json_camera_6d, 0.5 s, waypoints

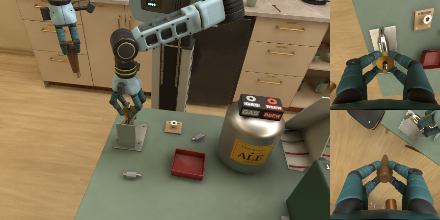R -288 -190 746, -4 76 65, 40 61 -68, 11, tips 19 -14 130, 19 13 130, -19 12 130, -19 -13 130. L -116 -2 780, -4 76 65, 96 22 -19, 14, tips 19 15 131, 19 -16 130, -19 -15 131, -19 16 130. Camera 1464, 4 -76 -65
{"right": {"position": [-0.288, -0.190, 0.746], "rotation": [0.914, -0.238, 0.330, 0.405, 0.608, -0.683], "gripper": 0.011, "thumb": [0.019, -0.014, 0.130], "index": [0.019, 0.013, 0.130], "middle": [-0.019, 0.012, 0.130], "ring": [-0.019, -0.013, 0.130]}, "left": {"position": [-0.116, -0.002, 0.780], "rotation": [0.287, -0.615, 0.735, 0.957, 0.216, -0.192], "gripper": 0.014, "thumb": [0.019, 0.015, 0.131], "index": [0.019, -0.016, 0.130], "middle": [-0.019, -0.015, 0.131], "ring": [-0.019, 0.016, 0.130]}}

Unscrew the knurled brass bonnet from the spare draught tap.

{"right": {"position": [-0.289, -0.190, 0.746], "rotation": [0.914, -0.238, 0.329, 0.405, 0.608, -0.683], "gripper": 0.000, "thumb": [0.018, -0.007, 0.126], "index": [0.021, -0.001, 0.124], "middle": [-0.017, 0.000, 0.125], "ring": [-0.017, 0.000, 0.125]}, "left": {"position": [-0.115, -0.002, 0.779], "rotation": [0.073, -0.648, 0.758, 0.997, 0.077, -0.030], "gripper": 0.034, "thumb": [0.019, 0.024, 0.131], "index": [0.019, -0.025, 0.131], "middle": [-0.019, -0.024, 0.131], "ring": [-0.019, 0.025, 0.130]}}
